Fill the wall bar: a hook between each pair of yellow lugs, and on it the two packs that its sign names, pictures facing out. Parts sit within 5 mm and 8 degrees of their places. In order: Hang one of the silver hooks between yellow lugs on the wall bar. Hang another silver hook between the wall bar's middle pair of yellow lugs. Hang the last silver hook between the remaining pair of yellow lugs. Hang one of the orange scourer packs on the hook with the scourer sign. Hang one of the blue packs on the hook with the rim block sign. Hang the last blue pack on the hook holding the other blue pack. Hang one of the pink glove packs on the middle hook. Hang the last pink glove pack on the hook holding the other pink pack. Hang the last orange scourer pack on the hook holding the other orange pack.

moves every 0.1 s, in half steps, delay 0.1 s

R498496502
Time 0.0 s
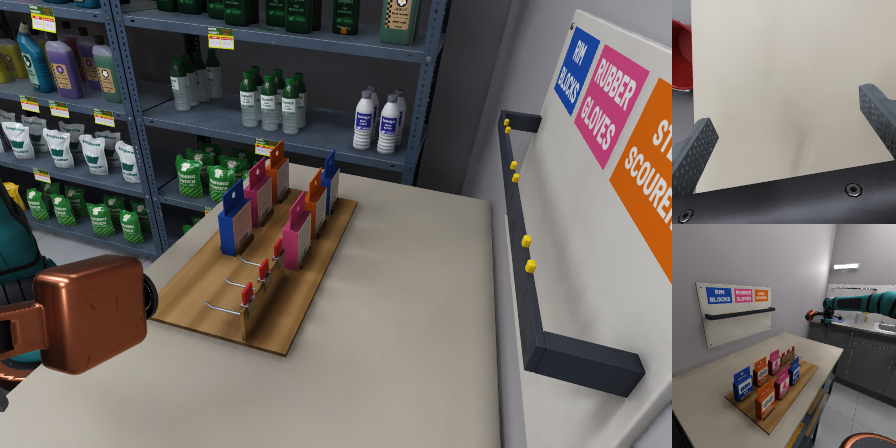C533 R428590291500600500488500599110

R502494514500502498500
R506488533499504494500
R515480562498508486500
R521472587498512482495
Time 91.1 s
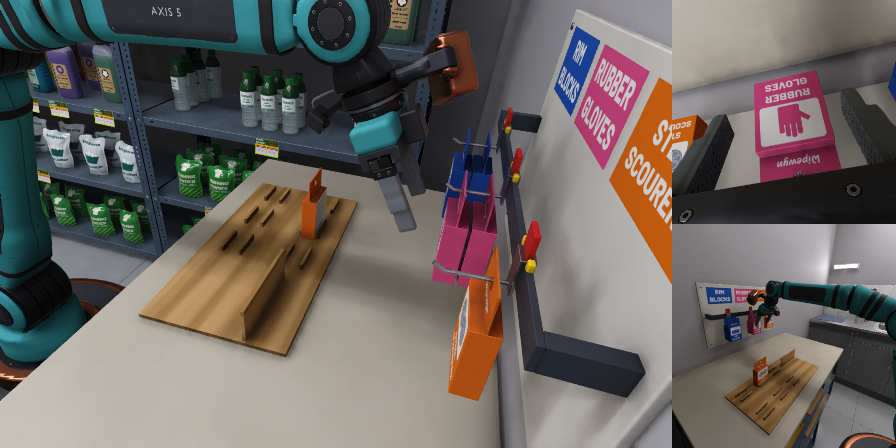C533 R526564363544589486530500596084

hold
hold
hold
hold
hold
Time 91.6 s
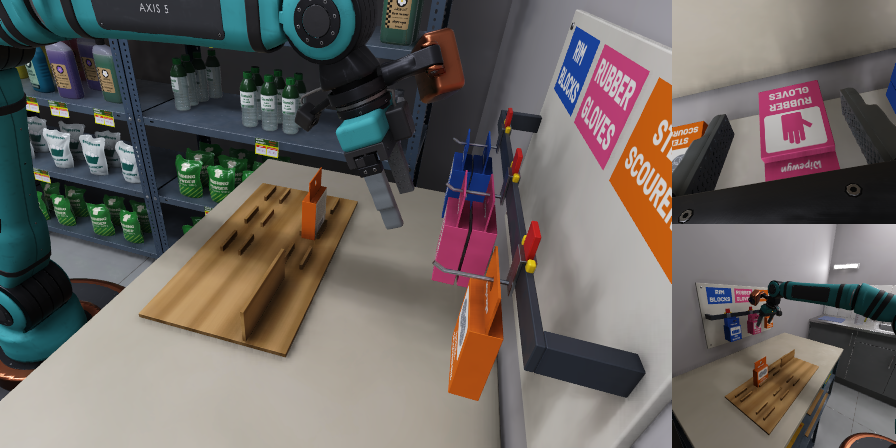C533 R523564363544589487530500596084

R488502521
R475508544
R457514575498498499500
R445518596
R440522607
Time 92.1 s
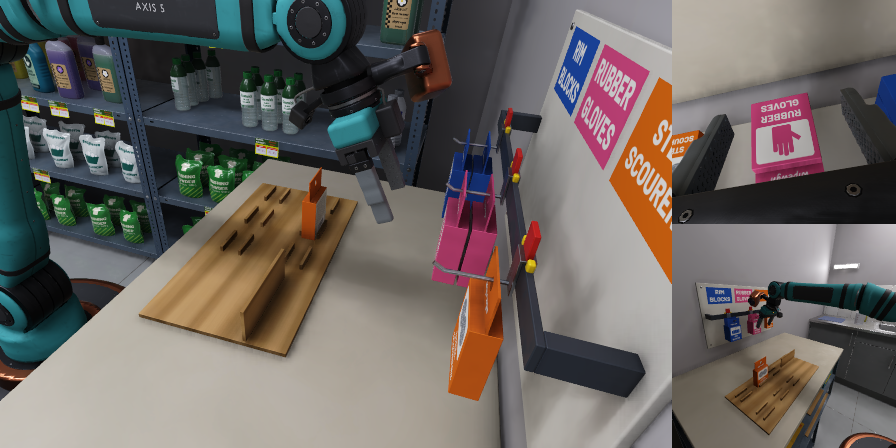C533 R520566369544589486529500596084

R437524609500498500500
R437526610
R437524609
R438524610
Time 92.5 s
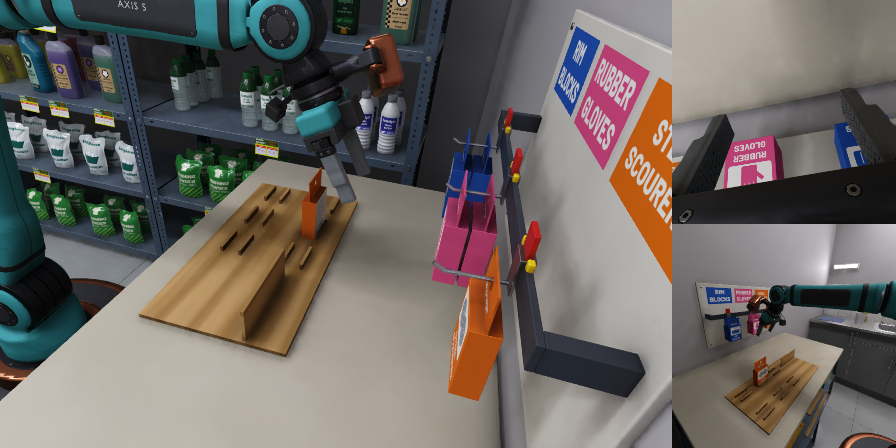C533 R509571388544589486528501596084

R438524610500498500500
R438526610
R439524609501498498500
R442522601
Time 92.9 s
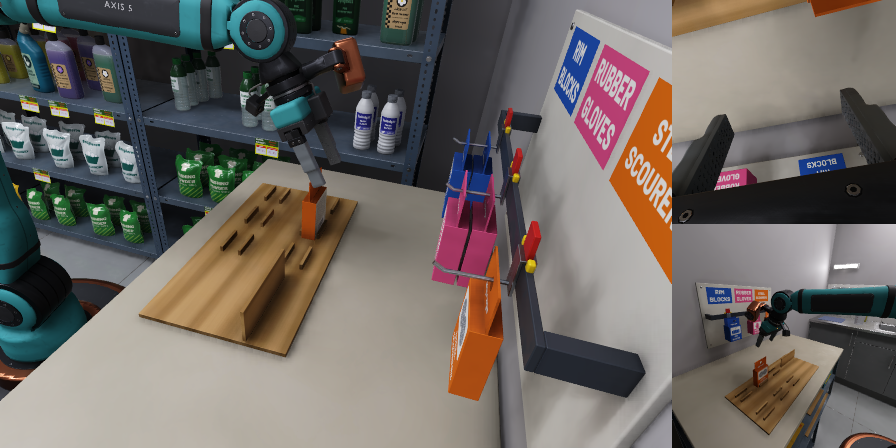C533 R498576408545588486528501596084

R449518589
R461514568
R473510547
R484506525502498501500
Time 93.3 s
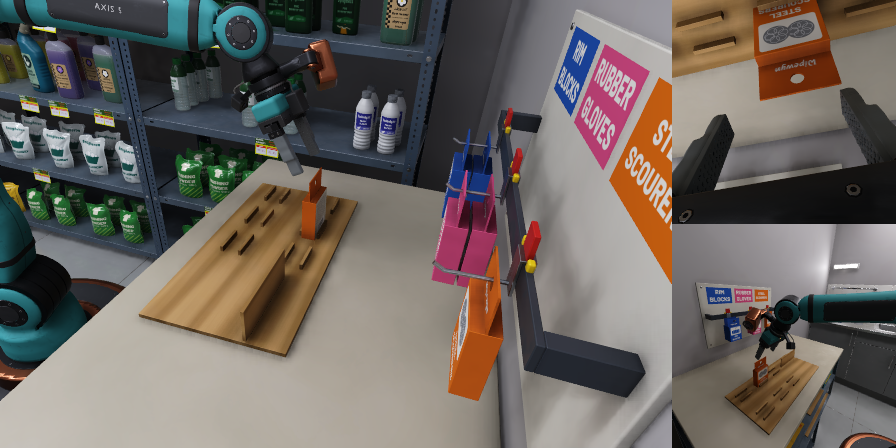C533 R489579424545588486527501596084

hold
hold
R497496500500500500500
hold
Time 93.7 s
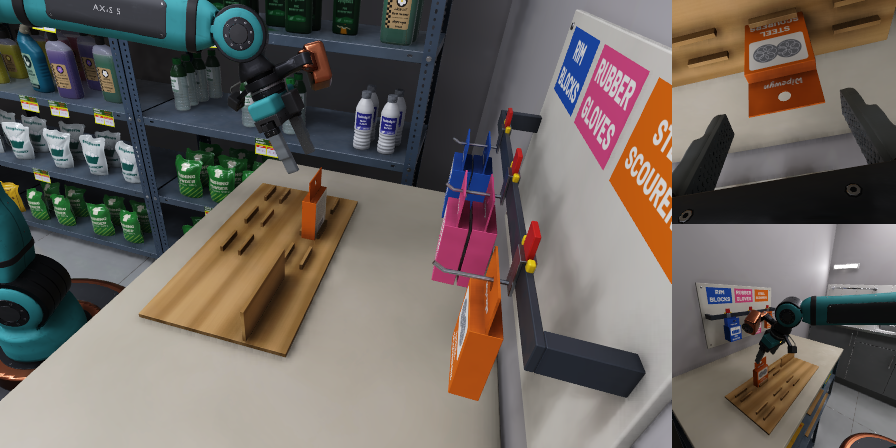C533 R488580428545588487526500596084

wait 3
R498498499
hold
R500498497
hold
R498498499
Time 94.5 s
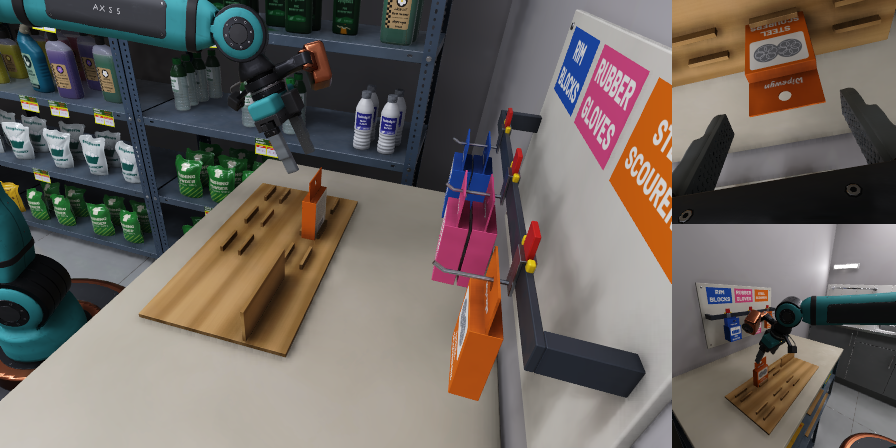C533 R488580427545588487527501596084

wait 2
R504516498
R511536495
R519558494
R522568494
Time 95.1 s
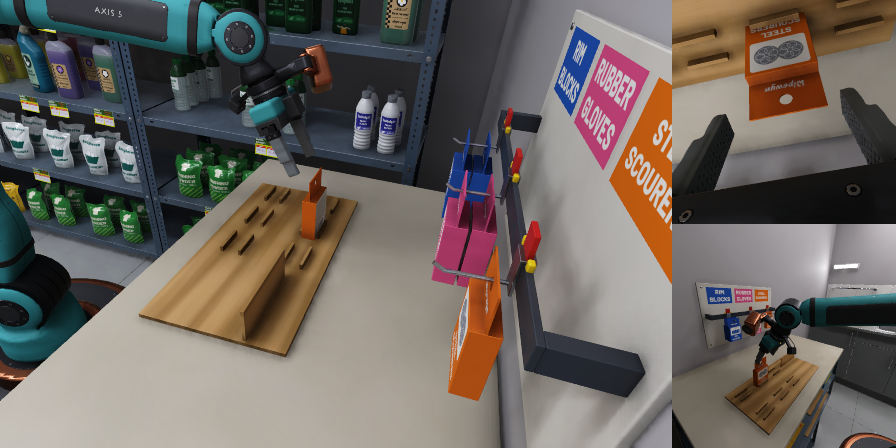C533 R488583427545588487527501596084

R522570494
R520564493500500500496
R516550495
R512534497501500498496
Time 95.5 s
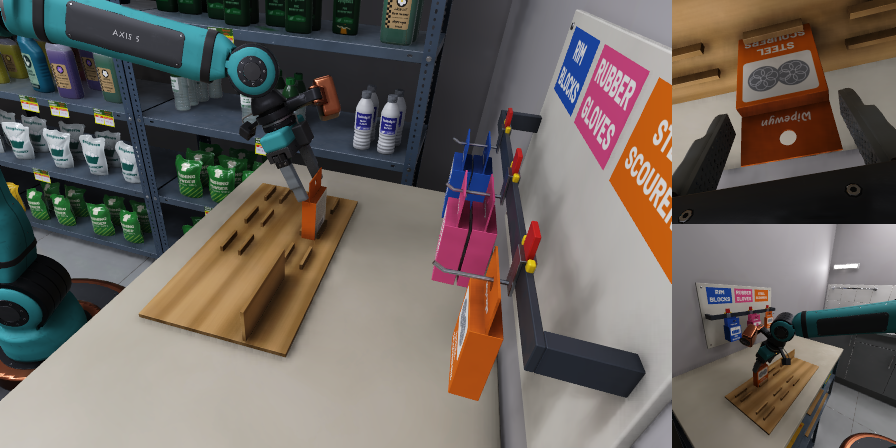C533 R493595426545588487527501596080

R504518498
R500506497500500500496
R498498499
R500498500500500500496
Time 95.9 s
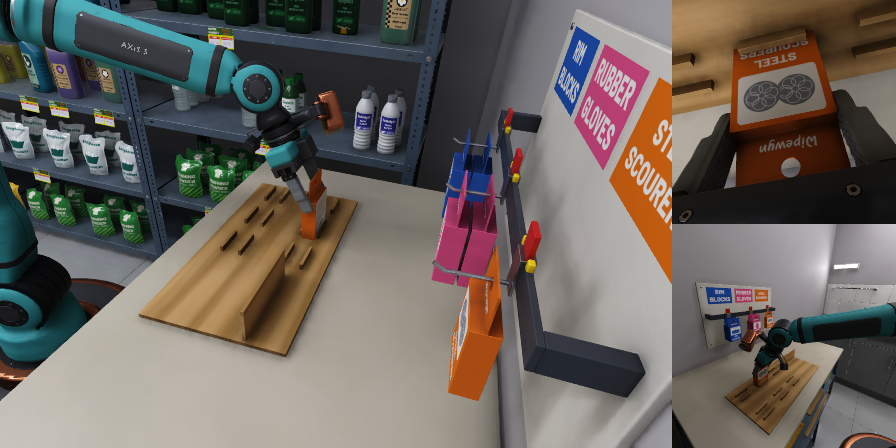C533 R494600425545588487527500596072

hold
R497498500500500500496
R497494500
R497476500500500500506
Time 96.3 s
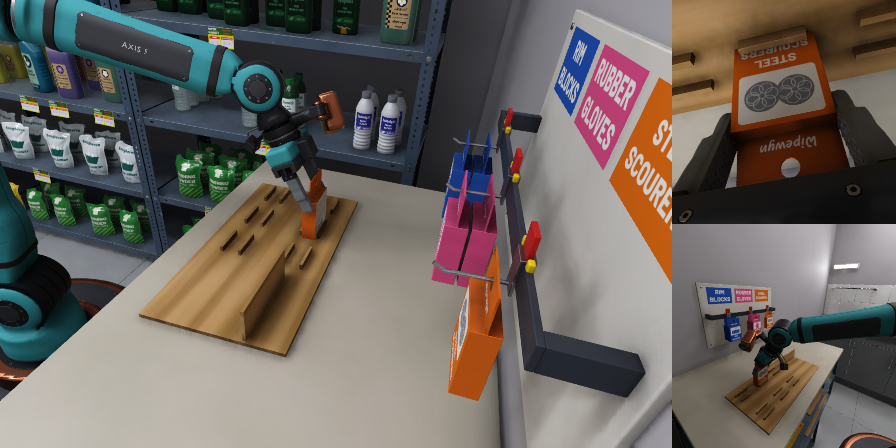C533 R495600425545588487526500596071

R498450499
R498416493
R500398480
R504408444
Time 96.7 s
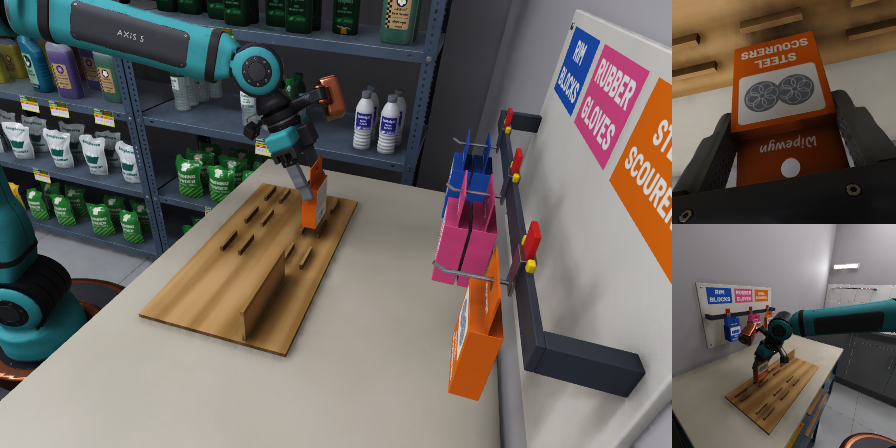C533 R494591425545588487527500596070

R512434407
R515458379500502500500
R514468371
R513470368
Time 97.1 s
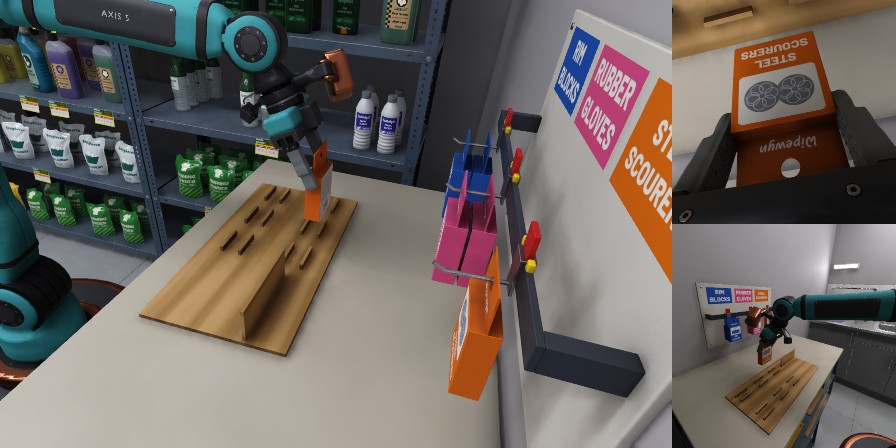C533 R497580408545589488527500596070

R513472368
R513474368
R513474368497502500500
R513472368
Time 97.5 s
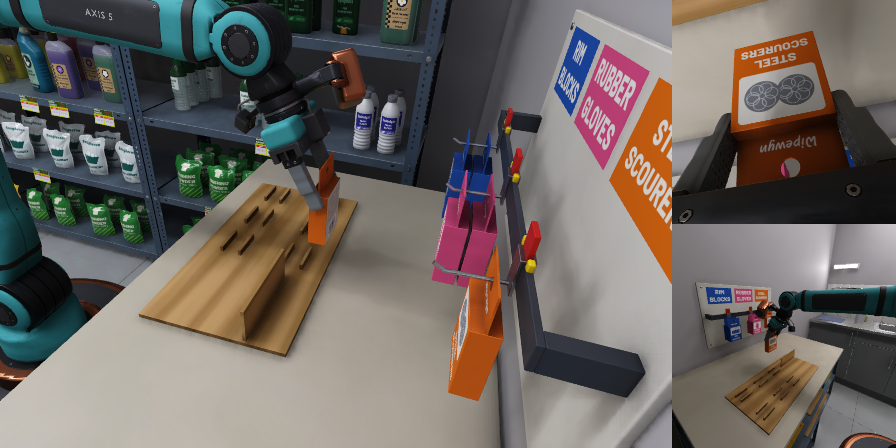C533 R499575385545589488527500596070

R514472369
R514472370
R514472370
R514472370498502499500
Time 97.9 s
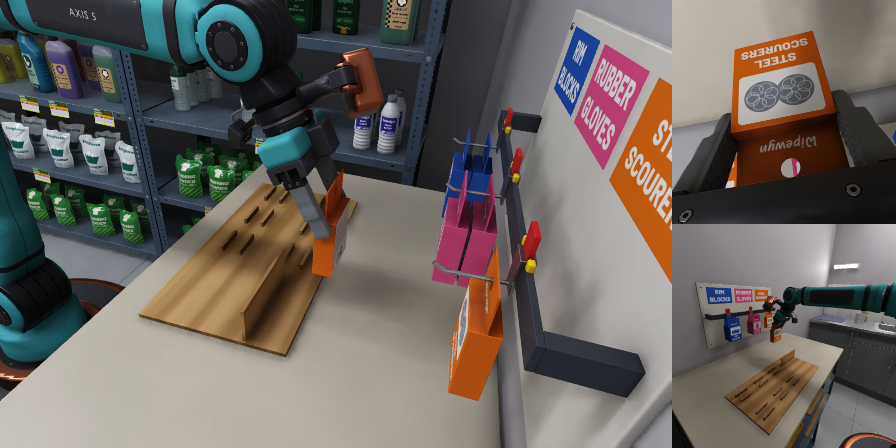C533 R502571361544589487528500596070

R514472370
R517474372
R525474378
R544480396
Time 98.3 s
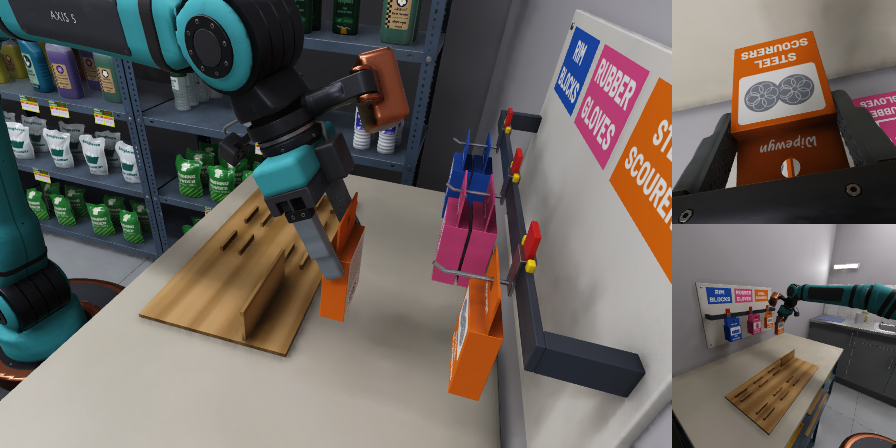C533 R505566338545588487528500596070

R560484418
R563490449
R551494472
R528494491
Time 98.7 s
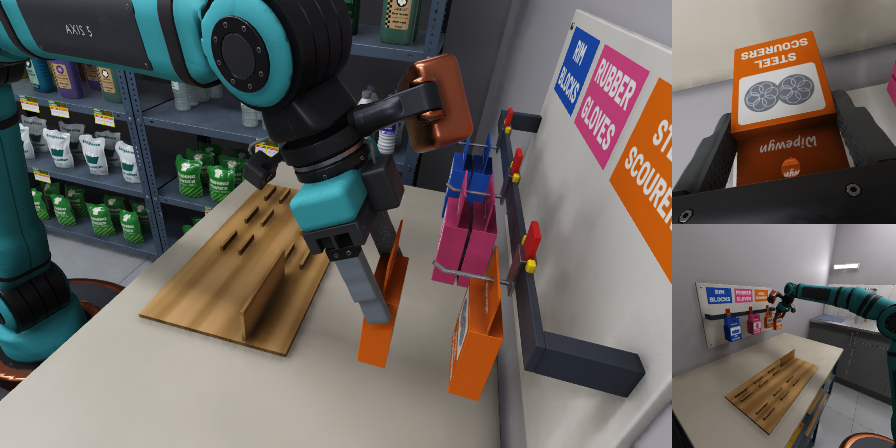C533 R516564323544589486528500596070

hold
hold
hold
hold
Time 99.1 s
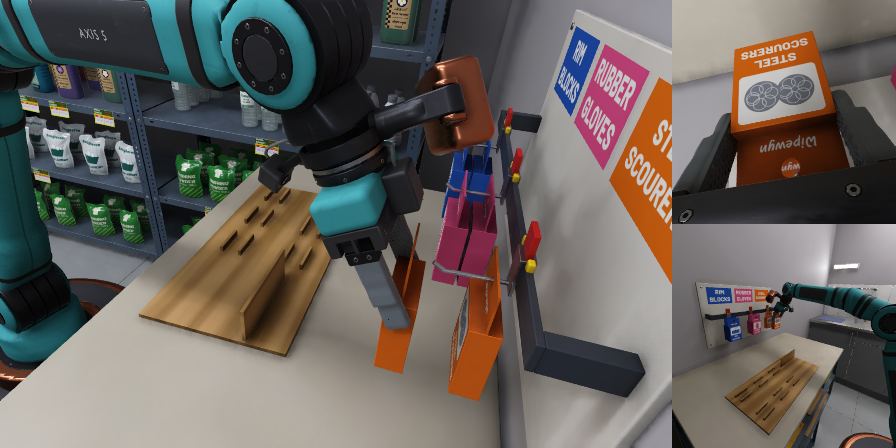C533 R518564323545588486528501596070

hold
hold
R498496503
R497496505
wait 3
R511496498
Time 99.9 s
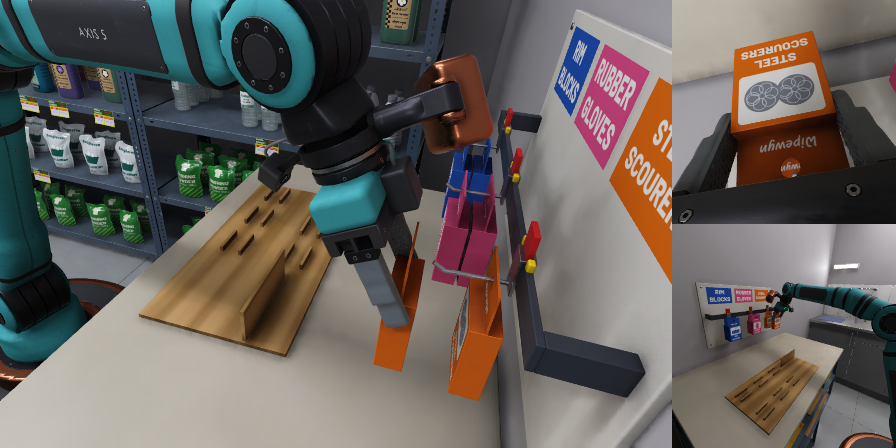C533 R518564323545588486528501596070

R521496495500502500500
R530500492
R530504492
R530504492500500500500
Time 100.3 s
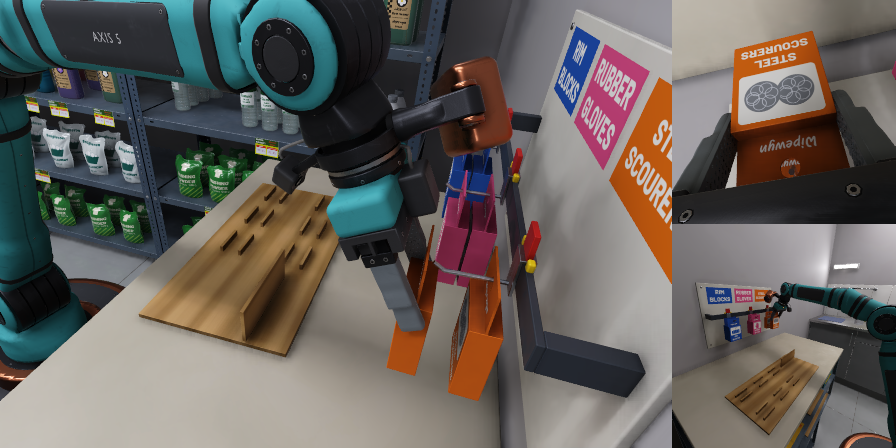C533 R522564322544589486529501596070

R527504492
R522506493
R515506496
R507502500
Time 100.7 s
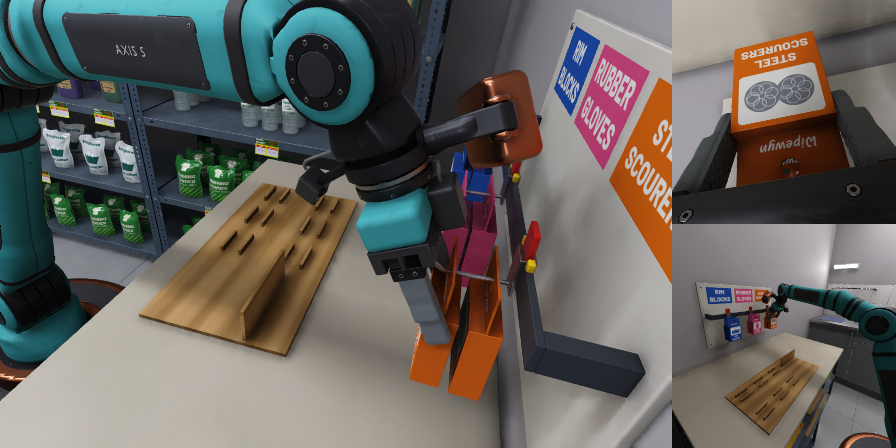C533 R527566320544589486529500596070

hold
R499498502
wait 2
R499496502500500500514
hold
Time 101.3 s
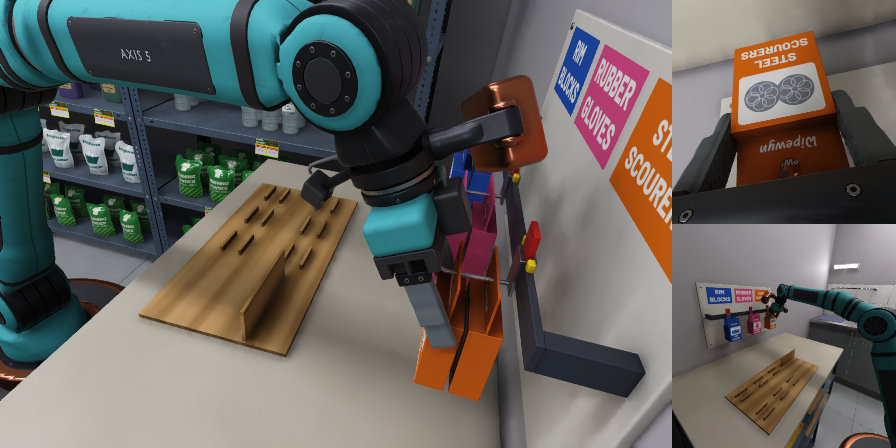C533 R528567320544589486529501596070

hold
hold
R487496505
R469494510
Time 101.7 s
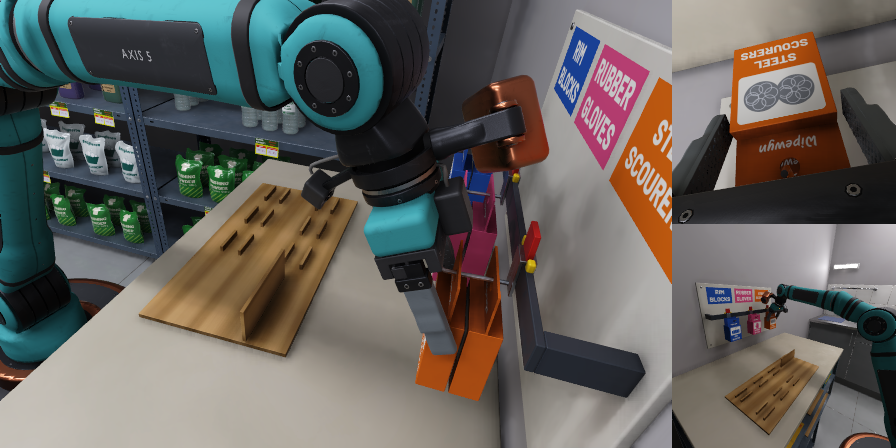C533 R528566320544589486529500596084

R443488519
R417482526
R399478530500500500506
R393474533
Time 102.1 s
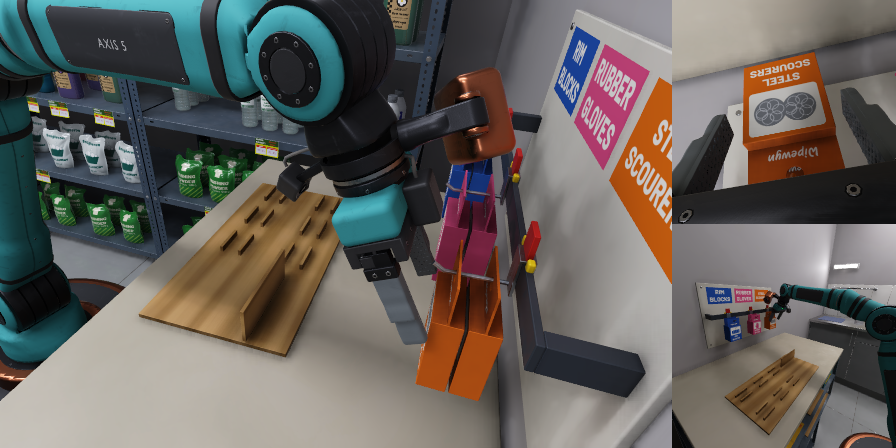C533 R521565322544589486529501596084

R391470535500500500511
R393464536
R394460534499500502508
R397460533
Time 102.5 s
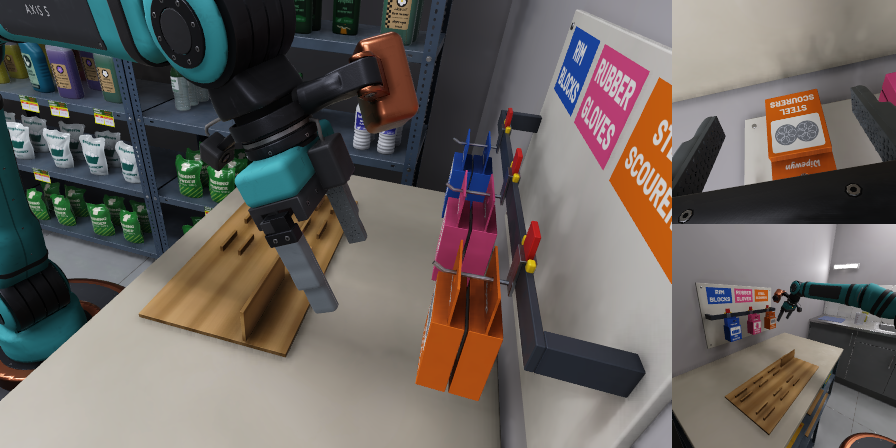C533 R502561328545588486529501596098

R410466528501500503504
R429472522
R457482514
R478490507500500500500
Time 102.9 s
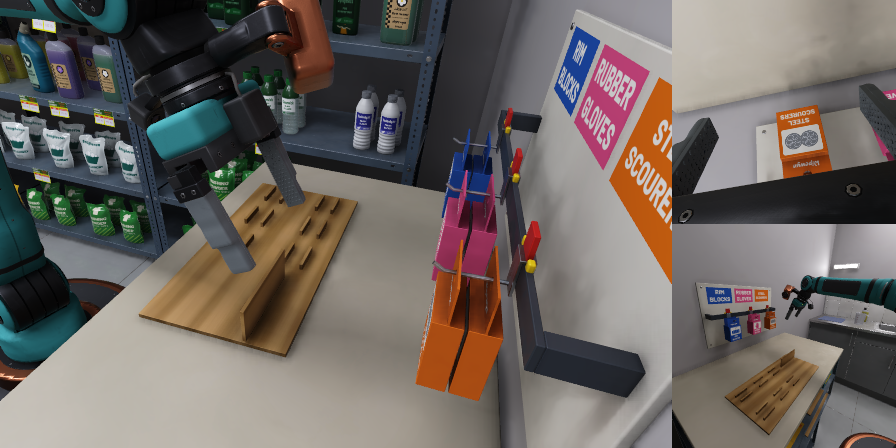C533 R485555333544589486529501596110

R491496503
hold
hold
hold
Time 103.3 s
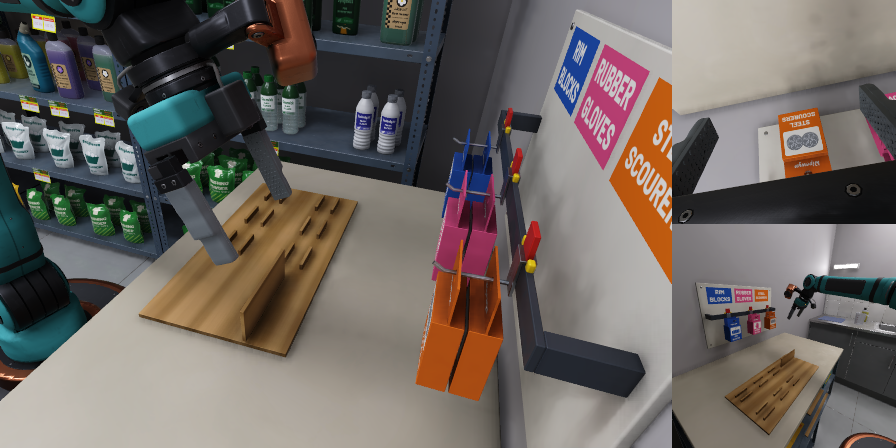C533 R483554334544589486529501596110

hold
hold
hold
hold
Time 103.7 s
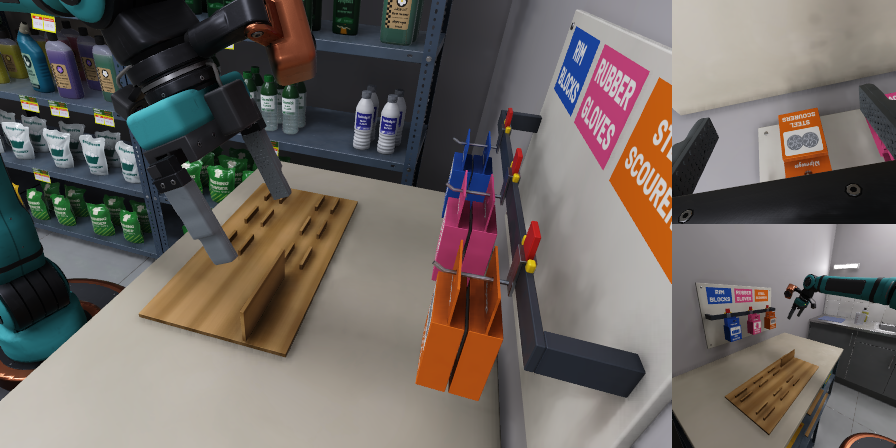C533 R483554334544589486529501596110

hold
hold
hold
hold
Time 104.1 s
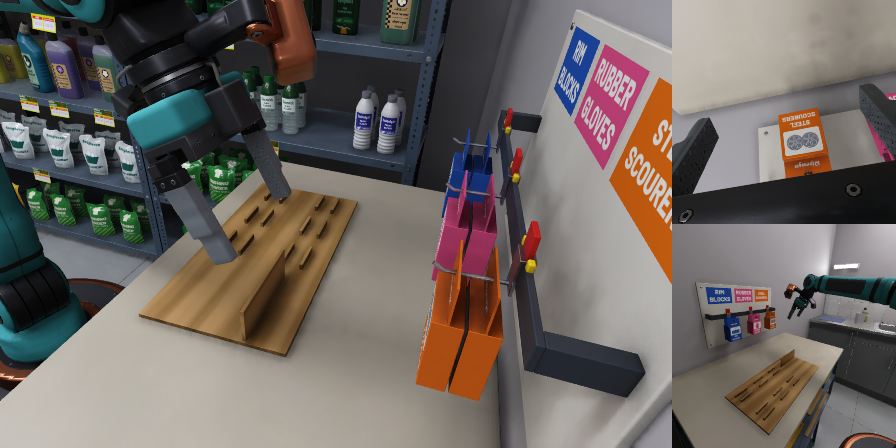C533 R483554334544589486529501596110

done
